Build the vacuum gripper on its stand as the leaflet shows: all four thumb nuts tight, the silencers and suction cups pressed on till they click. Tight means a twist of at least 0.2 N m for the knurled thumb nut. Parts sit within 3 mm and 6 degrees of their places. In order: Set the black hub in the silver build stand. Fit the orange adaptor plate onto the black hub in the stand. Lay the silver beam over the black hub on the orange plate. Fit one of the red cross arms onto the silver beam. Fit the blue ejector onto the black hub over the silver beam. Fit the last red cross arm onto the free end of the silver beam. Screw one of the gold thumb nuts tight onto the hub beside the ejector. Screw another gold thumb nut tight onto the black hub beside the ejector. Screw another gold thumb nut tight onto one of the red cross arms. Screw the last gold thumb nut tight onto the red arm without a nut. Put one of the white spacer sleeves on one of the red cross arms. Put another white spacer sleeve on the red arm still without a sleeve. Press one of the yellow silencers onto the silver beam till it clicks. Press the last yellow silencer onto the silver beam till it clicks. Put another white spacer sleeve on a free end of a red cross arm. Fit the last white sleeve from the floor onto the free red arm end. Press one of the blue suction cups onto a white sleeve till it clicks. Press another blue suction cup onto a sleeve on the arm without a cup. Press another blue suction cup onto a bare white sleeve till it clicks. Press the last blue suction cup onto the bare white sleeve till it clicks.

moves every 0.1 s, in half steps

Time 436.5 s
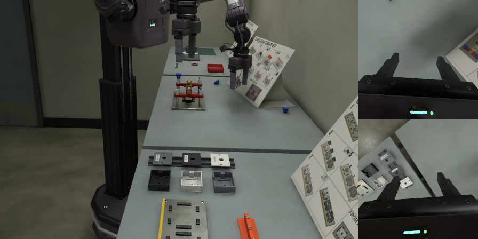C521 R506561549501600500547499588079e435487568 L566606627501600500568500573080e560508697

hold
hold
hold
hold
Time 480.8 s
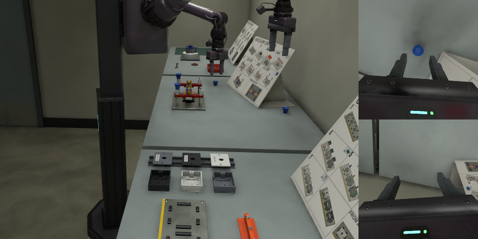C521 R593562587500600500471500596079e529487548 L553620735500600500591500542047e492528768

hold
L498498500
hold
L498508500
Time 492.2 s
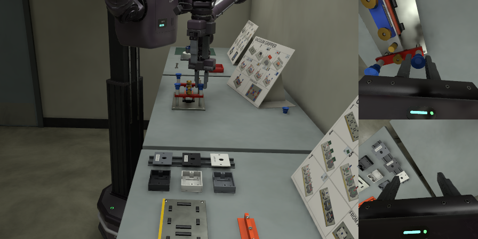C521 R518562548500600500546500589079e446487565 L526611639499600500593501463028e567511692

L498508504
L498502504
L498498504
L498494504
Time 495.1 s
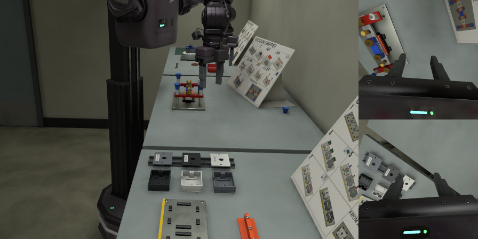C521 R527582543500600500577499564064e456495562 L554588658500600499593500463059e570495725

L573460553e487480567
L570462553501500501506e479472558
L570460553e480480555
L572458554501500499503
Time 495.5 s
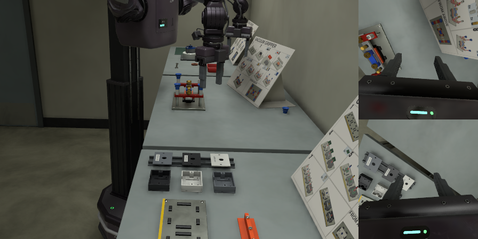C521 R527582543500600500577499564064e456495562 L571579670499600499593500463072e566490741

L575456554
R499498501 L576456556e482490537
L575458554e481486527
L575458554500500500505e485486519
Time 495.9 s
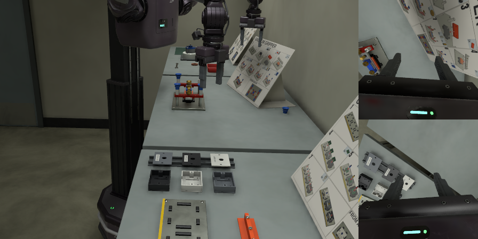C521 R527582543500600500577499564064e456495562 L588570681499600499593500462077e562489750

L576458556e481476509
L576460556e483476499
L568468550e492486494
L557476543500500497503
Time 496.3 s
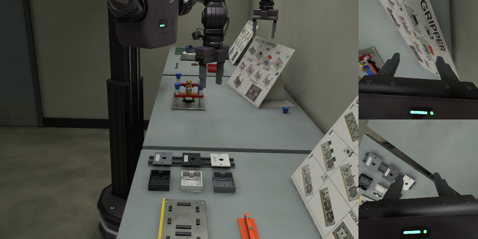C521 R527582543500600500577499564064e456495562 L604562693499600499593500463080e559485753

L542488532
L526500520
L511502509
L501500504
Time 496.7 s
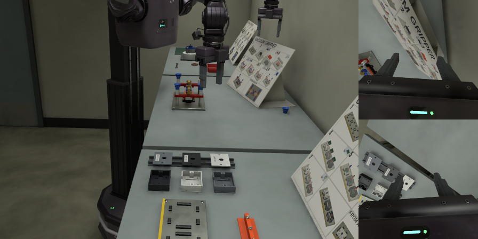C521 R528582543500600500577500564064e456495562 L609562696500600499593500462080e559485752

hold
hold
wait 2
L497500500
R497498503
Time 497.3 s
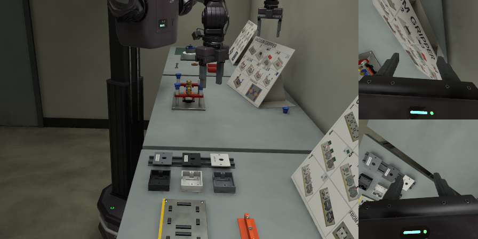C521 R528582543500600500577500564064e456495562 L609562696500600499593500462080e559485753

L497498500
hold
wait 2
B500500502
B499499510
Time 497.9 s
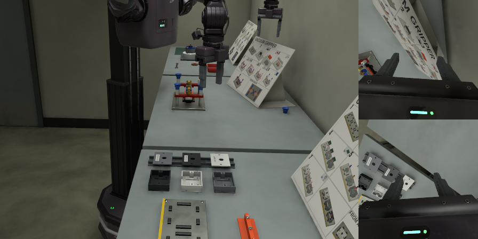C521 R528581544500600500576499564064e456495562 L609562697500600499593500463080e559485753

B498497522
B498495533
B498494543
B497492552
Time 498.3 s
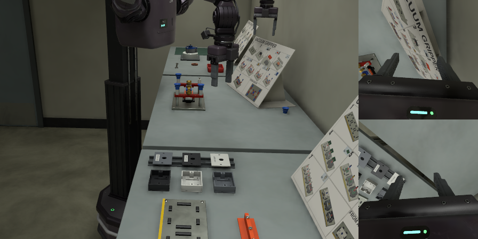C521 R539581550500600500570499571064e466495561 L606562710500600499596500472080e550485761

B496491559
B496491566
B495490571
B495489575
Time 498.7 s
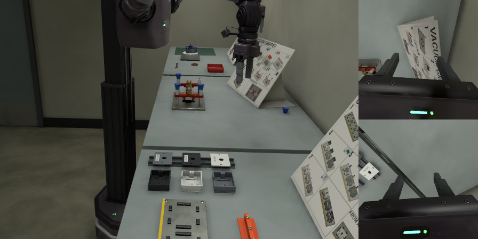C521 R561582566500600500554499584064e488495563 L595562736500600499600500491080e530485775

B495489576
B496489576
B496489575
B496490571
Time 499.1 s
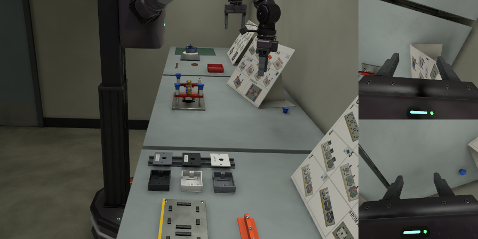C521 R582581590500600500533500594064e512495570 L575562763501600499599500515080e503485786

B496491566
B496492559
B496493551
B497494542
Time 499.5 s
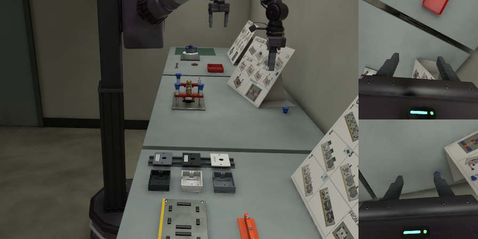C521 R595581613500600500515500599064e529495579 L555562781501600499594500533080e480485790

B498495533
B499497521
B499498510
hold
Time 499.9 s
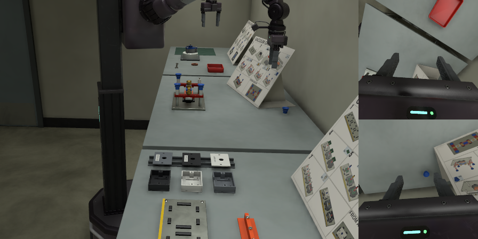C521 R598581622500600500508500600064e535495584 L547562787501600499592500540080e472485791

hold
hold
hold
R506516502500510500497
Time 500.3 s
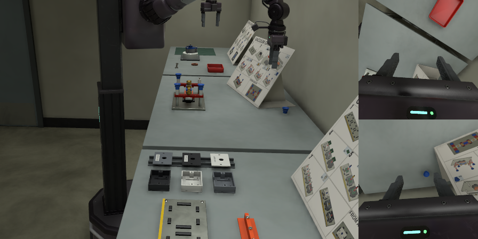C521 R598581621500600500508500600064e535495584 L547562787501600500592500540080e472485791

R518534503500522500493
R530548506500528500500
R536554508500532500489
R539556511500534500500
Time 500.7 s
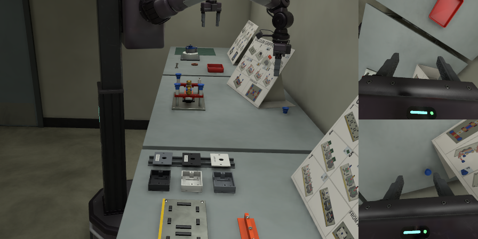C521 R605592623499600500528500596056e541501589 L547562787501600500592500540080e472485790

R541558515500534498494
R543564517500532498500
R545570519500532498500e538564561
R539572517500526498500e532568558
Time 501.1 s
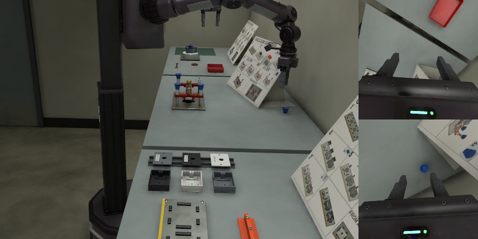C521 R615606626500600500552500586050e549512599 L547562787501600500592499540080e472485791

R527568512500518498500e523566552
R514552507500510498500e514552535
R504536500500506498500e506538522
R498516498
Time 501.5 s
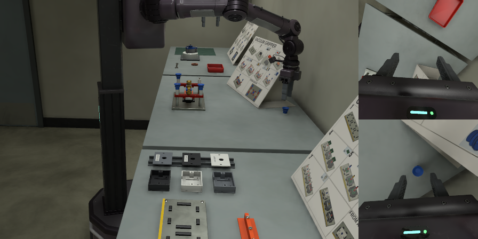C521 R620619628500600500560500580050e552522606 L547562787501600500592500540080e472485791

R496504500500500500500
hold
hold
R498518498500498500497
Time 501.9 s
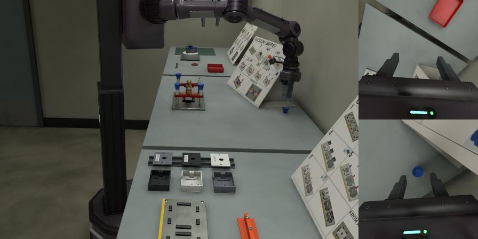C521 R620619628500600500560500580050e552523606 L547562787501600500592500540080e472485791

R498538496500496500496
R498544496500496500500
R498540496
R496538498500498498497
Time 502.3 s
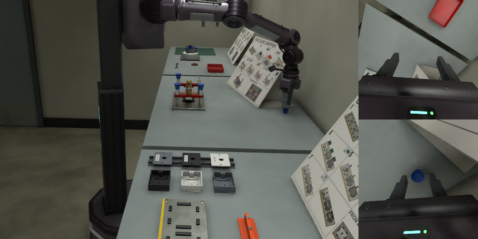C521 R620628628499600500558500581046e552529610 L547562787501600500592500540080e472485791

R496532500
R496516500500500500497
R496504498
hold
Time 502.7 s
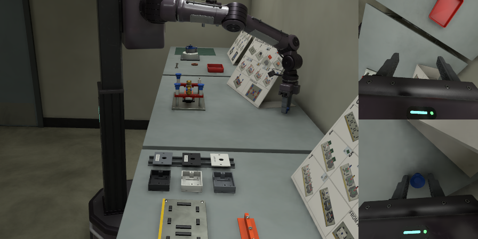C521 R620633628500600500558500582040e553532611 L547562787501600500592500540080e472485791

R496498498500500498497
hold
R494496500500500500497
hold
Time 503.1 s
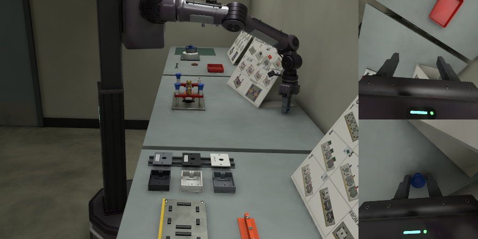C521 R620633628500600500558500582034e552532610 L547562787501600500592500540080e472485791

R496498500500500500497
hold
R496500498500500500497
hold
